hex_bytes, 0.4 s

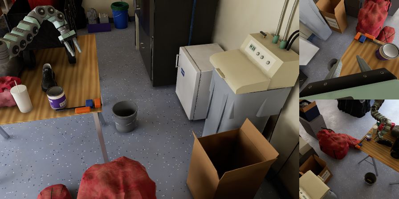R -505 836 1529, 41 87 -28, -56 0 -83, 55. Base. Camera 1826, 0 64 77, 100 -1 0

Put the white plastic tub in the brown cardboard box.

800800800800800800816510DC06E5
